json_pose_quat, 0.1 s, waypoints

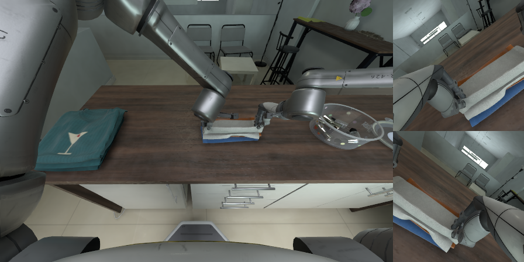R 553 -284 948, 6 3 -100, 100 5 6, 0, tips 16 36 134, 25 51 135, 5 51 136, -11 51 131. L 551 -57 946, 6 -3 -100, -100 1 -6, 0, tips 16 -35 133, 24 -50 134, 5 -51 135, -11 -51 131. Base. Head 0 49. Camera 133 -3 1380, 66 0 -75, 0 -100 0
{"right": {"position": [0.553, -0.284, 0.948], "rotation": [0.011, 0.689, 0.724, 0.032], "gripper": 0.000, "thumb": [0.016, 0.036, 0.134], "index": [0.025, 0.051, 0.135], "middle": [0.005, 0.051, 0.136], "ring": [-0.011, 0.051, 0.131]}, "left": {"position": [0.551, -0.057, 0.946], "rotation": [0.011, -0.702, 0.712, -0.031], "gripper": 0.000, "thumb": [0.016, -0.035, 0.133], "index": [0.024, -0.050, 0.134], "middle": [0.005, -0.051, 0.135], "ring": [-0.011, -0.051, 0.131]}, "base": [0.000, 0.000, 0.000], "head": [0.001, 0.849]}

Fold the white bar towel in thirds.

{"right": {"position": [0.549, -0.284, 0.937], "rotation": [0.003, 0.690, 0.723, 0.027], "thumb": [0.021, 0.076, 0.114], "index": [0.018, 0.029, 0.123], "middle": [0.005, 0.038, 0.128], "ring": [-0.011, 0.052, 0.131]}, "left": {"position": [0.547, -0.057, 0.935], "rotation": [0.006, -0.703, 0.711, -0.025], "thumb": [0.021, -0.074, 0.114], "index": [0.018, -0.029, 0.122], "middle": [0.005, -0.039, 0.128], "ring": [-0.011, -0.051, 0.132]}, "head": [0.014, 0.841]}
